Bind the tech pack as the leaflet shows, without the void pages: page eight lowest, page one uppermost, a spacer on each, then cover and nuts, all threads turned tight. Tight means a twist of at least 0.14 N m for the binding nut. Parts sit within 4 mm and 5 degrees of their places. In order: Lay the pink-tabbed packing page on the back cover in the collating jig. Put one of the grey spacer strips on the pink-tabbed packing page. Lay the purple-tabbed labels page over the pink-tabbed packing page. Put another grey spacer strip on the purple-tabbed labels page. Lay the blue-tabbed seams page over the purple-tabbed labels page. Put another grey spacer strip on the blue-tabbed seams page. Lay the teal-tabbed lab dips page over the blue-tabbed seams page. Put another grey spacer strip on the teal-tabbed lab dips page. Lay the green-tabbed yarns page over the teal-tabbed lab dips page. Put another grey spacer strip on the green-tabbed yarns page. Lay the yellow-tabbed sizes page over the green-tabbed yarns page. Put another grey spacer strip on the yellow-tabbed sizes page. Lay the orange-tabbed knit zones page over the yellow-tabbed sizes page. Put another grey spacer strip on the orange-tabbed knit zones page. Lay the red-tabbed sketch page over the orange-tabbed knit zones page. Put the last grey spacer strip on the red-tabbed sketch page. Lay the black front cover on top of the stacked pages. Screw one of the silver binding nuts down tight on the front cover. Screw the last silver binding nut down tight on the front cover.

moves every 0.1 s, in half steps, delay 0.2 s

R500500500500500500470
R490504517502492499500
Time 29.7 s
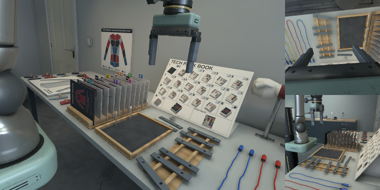C518 R523516356500600500427500568110e435442341

R476512545504480500460
R461520571505466502468
R452524590508456503460
R445526604510450502470
R438530609510444502500
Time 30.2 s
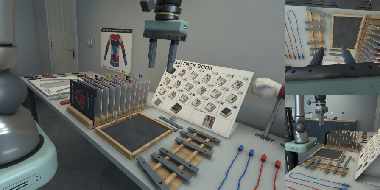C518 R517519368499600503415497553035e433442342

R437532612512440503500
R438530614512438503500
R438530614512436503500
R436530615512436503500
R435530613512438503500
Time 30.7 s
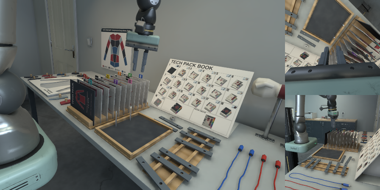C518 R500527398492599511400492499019e432442345

R437530612512440503500
R440530609512444502500
R442528603512448502500
R447524590510456502500
R457520573508466503500
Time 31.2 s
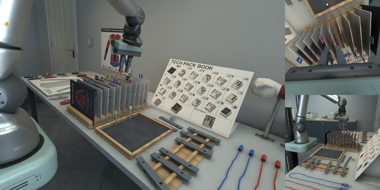C518 R483536429482597514418493444019e439444355

R473514549505478502500
hold
R499500503502498499500
hold
hold
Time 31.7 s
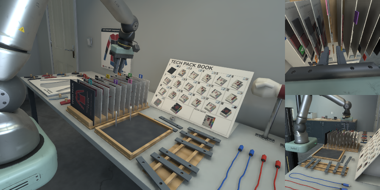C518 R475539443477596513433495426019e445448363

R502510499
R501526497
R499542498
R497554497
R497556497
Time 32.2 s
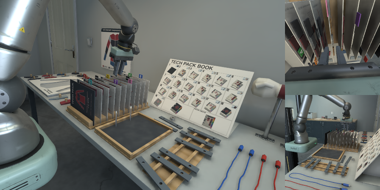C518 R475543443478596514433495426019e446448364

R499550498
R499534498
R499520498
R500510500
hold
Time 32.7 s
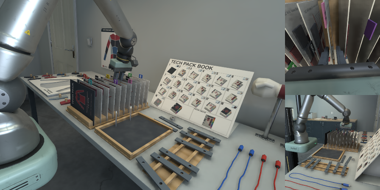C518 R474556442478596514433495426019e450451367

hold
R500498500500500500481
hold
R500500500
hold
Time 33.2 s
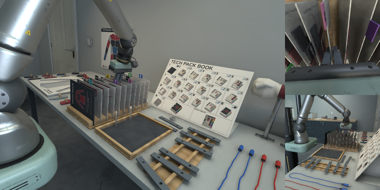C518 R474556442478596514433495426006e450451368

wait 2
R500484500
R501464502
R501438502
R506422499501500502500
R520420487507502510500
R538428471512506519500
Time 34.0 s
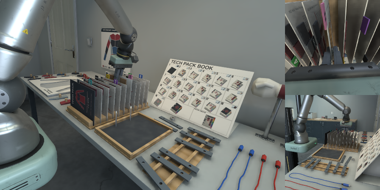C518 R474549442478596514433495426006e447449365

R554438457516510528500
R562446447521512534500
R572458439524516540500
R578468434523522543500
R580484433519528544500
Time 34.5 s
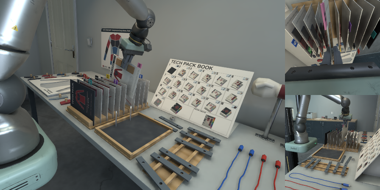C518 R485530434461588528429491430006e449447356

R577496430515534546500
R567508428509538551500
R557520425502540556500
R544532425497538558500
R529540425492534562500
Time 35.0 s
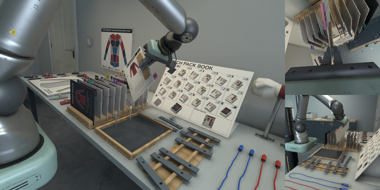C518 R506526414441559555420468449006e465454348

R515550428488532564500
R506560432486532563500
R497568438482530560500
R490574446480526559500
R486574456480524554500
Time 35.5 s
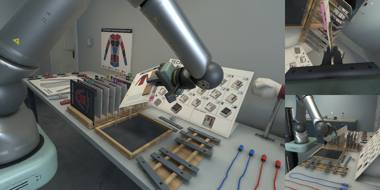C518 R513538394438528573441422479006e481464340

R484572463479522546500
R484562472480518539500
R485550480485512530500
R493528488492506517500
R498508496
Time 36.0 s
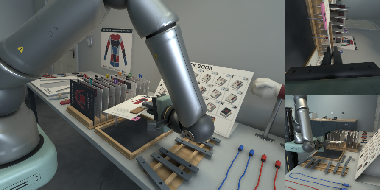C518 R510557383445514583483402505006e491474335

hold
hold
R503504501
R503508501499500498500
R503512501
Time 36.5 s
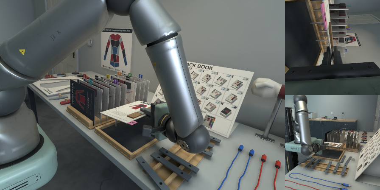C518 R509561381447513584490401509006e493476334

R500512500
R500514500498502496500
R498516501495502493500
R498518501492500492500
R499520503492498491500
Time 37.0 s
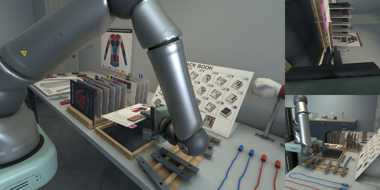C518 R509564381448516584488401511006e494478334

R499522503492500491500
R497524503490500491500
R496524502489500490500
R496522502492500491500
R498516501495500493500
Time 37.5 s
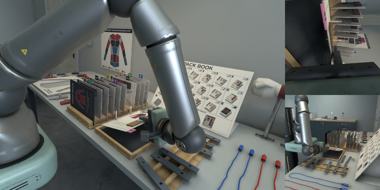C518 R508571382449527582479404519006e493477336

R501510502496500495500
hold
hold
R500500500
hold
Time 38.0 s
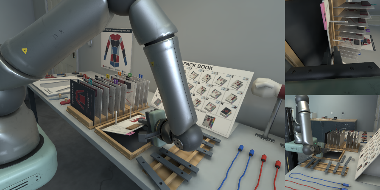C518 R508574382451533580475406523006e492476338

R500500500500500500524
hold
hold
hold
R500500500500500500524
hold
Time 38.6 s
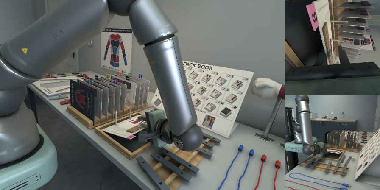C518 R508574382451533580475406523030e492476338

hold
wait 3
R509500492
R520500481
R533500471
R541498463
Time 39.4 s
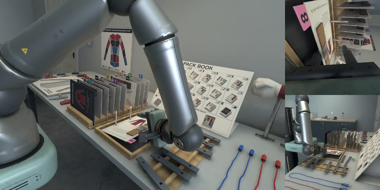C518 R509574382451533580475406523055e493476337

R545492459
R544484460497502499493
R541484463489510500500
R539488464479520502492
R534496468469530505500
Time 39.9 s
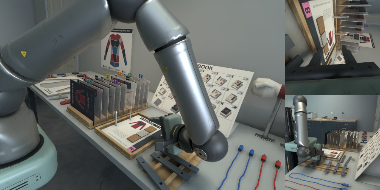C518 R520572372451534580475406524047e495479333

R533500471461536506493
R529504470455540506500
R528506468450544506500
R524510470449546507500
R523512468447548508500e452460551
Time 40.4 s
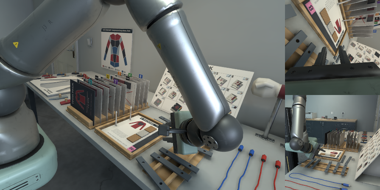C518 R529571363472557577491418557032e488470335

R521514467444548507500
R517514469444548507500
R513514470447546508500
R512514473450544506500
R510514474452542505500
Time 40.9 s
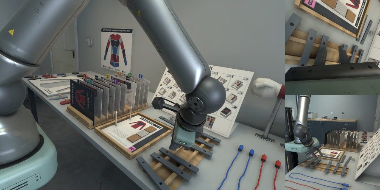C518 R535574354496588546529457585032e475460348

R507512475457538506500
R505510481463532505500
R503508486471524504500
R501506493484512503500
R501502497
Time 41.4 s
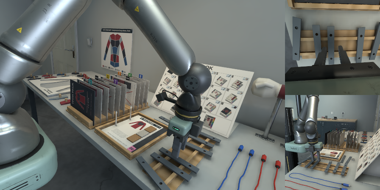C518 R538577347501600507563494578032e471461365

hold
hold
R500516500500500500500
R500530500
R500526500
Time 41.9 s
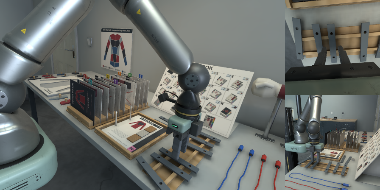C518 R538578346500600500567500574032e471463369

R500514500
R500506500
hold
R500500500
R500500500500500500468
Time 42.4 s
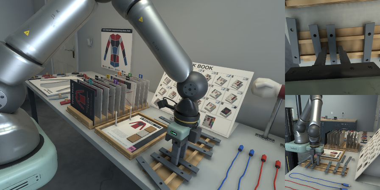C518 R538583346500600500567500574032e474465369

hold
hold
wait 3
R500486500
R498474501500498500500
R485470515500484500500
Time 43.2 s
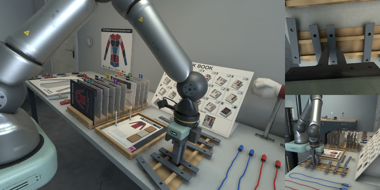C518 R538583346500600500567500574019e474465369

R469470535502468499500
R454472550503454501500
R445474559503444501500
R437476571503436501500
R430476576503432501500
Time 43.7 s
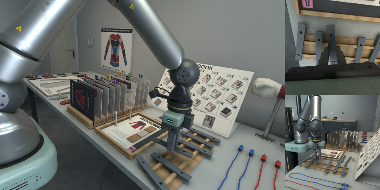C518 R532575353500600501549499587019e464458367

R429478578503430501500
R427480579503428501500
R427480579503430501500
R428482577503432503500
R434484570503434503500
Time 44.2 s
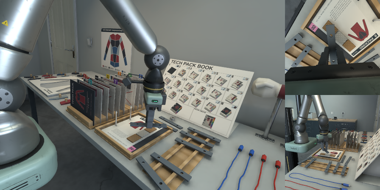C518 R513569373499600503485497599019e448449362

R443486564504440500500
R451490554503450501500
R461492541503462501500
R479496522503480501500
R494498507500494500500
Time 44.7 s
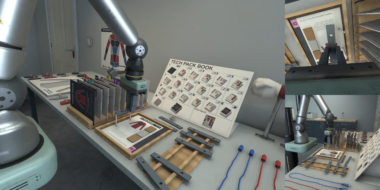C518 R496565391496600504433494574019e439445359

R501500502
hold
hold
R494502507501500502500
R487502514
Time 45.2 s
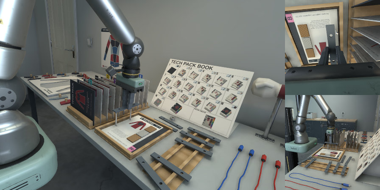C518 R493564394495600504426494567019e438445359

R485504515503500501500
R488504512
R494506507
R499508503
R500512500
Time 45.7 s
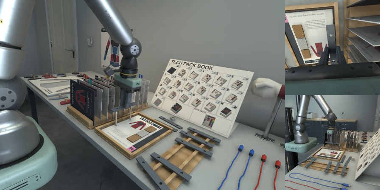C518 R490565397494600505426492567019e437445359

R499516498
R500522500
R500528500e511508526
R500532500e512510528
R500536500e517512525
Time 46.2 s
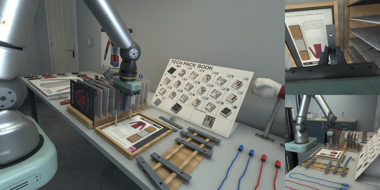C518 R490569398494600505426492567019e439446362

R502538499e522514521
R500538500
R500528500
R500518500
hold
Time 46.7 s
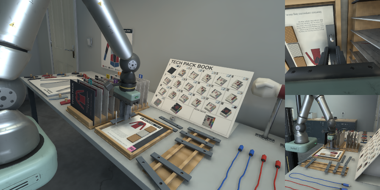C518 R490579398494600505426492567019e444449368

hold
hold
R500500500498500501510
R500500500498500501506
R500500500500500500500
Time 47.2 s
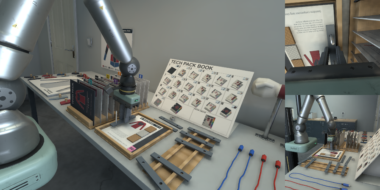C518 R490581398494600505426492567019e446450370

hold
hold
hold
R500482500
R501458497
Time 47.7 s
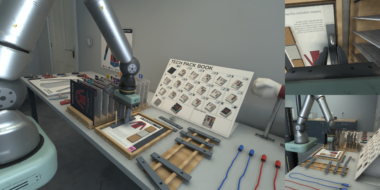C518 R490581398494600505427492567025e446450370

R503432497
R505416496500498500497
R504406500503484501500
R501404506506468499500
R497410514509454501500
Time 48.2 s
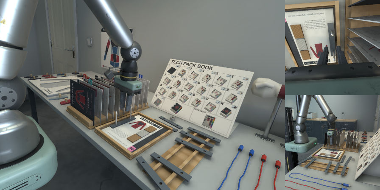C518 R491565397494600505425492566022e438446361

R490416522509444501497
R482428534512436502500
R471442543513432501500
R460458554513430501500
R452472560513430501500
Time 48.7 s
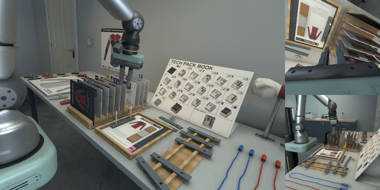C518 R488542403490599511403488520019e430442349

R445486565513430501500
R442498567513432499500
R442506567513436499500
R446510562513442499500
R453510553511452500500
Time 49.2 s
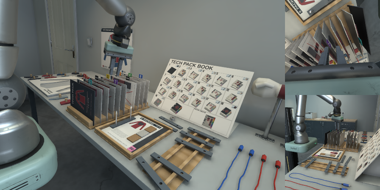C518 R474537420482597514412490454019e429442351

R463510540509462501500
R480506524506480499500
R494502507502494499500
hold
R500500500
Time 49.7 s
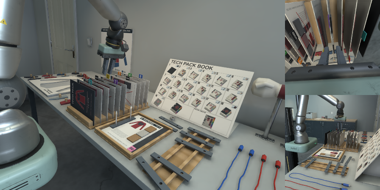C518 R464539431478597514432495426019e430443357

R500502500
R500516500
R500532500
R497548499
R497556497
R498552496
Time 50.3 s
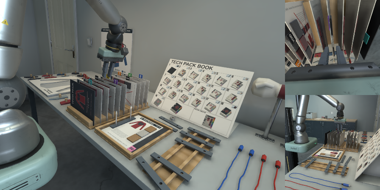C518 R464544431478597514433495426019e431444358

R499544498
R499530498
R499516498
R500506500
hold
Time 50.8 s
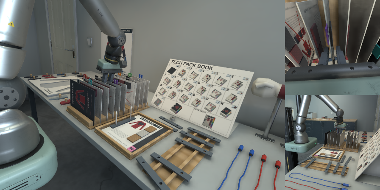C518 R463556430478597514433495426019e434445363

hold
R500498500500500500481
hold
hold
hold
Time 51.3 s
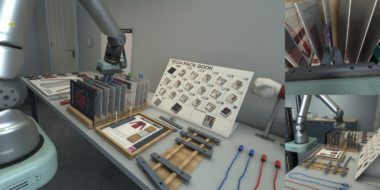C518 R463556430478597514433495426006e434445364

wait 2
R502484499
R503466501
R503440503
R507422501501500502500
R522418486506502515500
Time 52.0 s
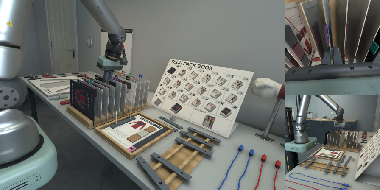C518 R464551431478597514433495426006e433445362

R544428470512504528500
R564438457517508540500
R577448445521512548500
R587460439522518551500e568520521
R592472435522526556500e586530528
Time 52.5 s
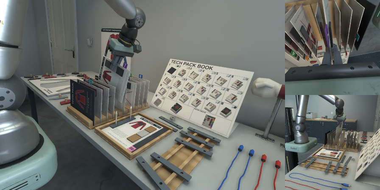C518 R475531423457587525431486429006e434444356

R591488433517532560500
R587502430512536562500
R577516430503538562500
R565530428496540563500e603554486
R551546432492540562500e595552457
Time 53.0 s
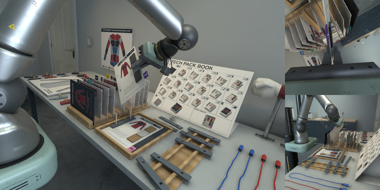C518 R499526405431550553428458445006e458452361

R540558437486538563500e584548433
R525568446478536560500e571546428
R513578453474534557500e558542433
R504582463471532554500e547542458
R498582470468528553500
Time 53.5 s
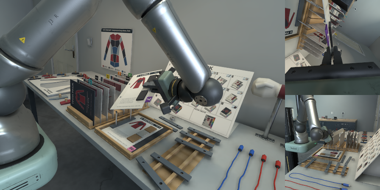C518 R510541388435518574451415478006e482466348

R493574479471524545500
R492560486476518534500
R496534491486510519500
hold
R499500498498500501500
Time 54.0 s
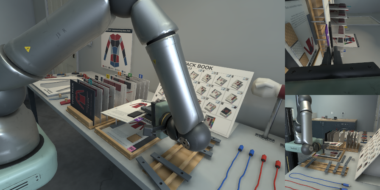C518 R509560382447513584489401508006e492476343

hold
hold
R503504501
R503508503
R503510501
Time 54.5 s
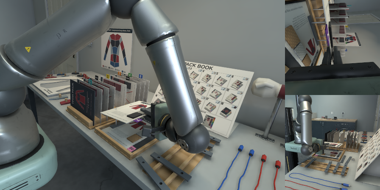C518 R509561381447513584490401509006e493477343

R500512500
R500516500497500497500
R500520500493500494500
R498522501492500491500
R497526503491500489500
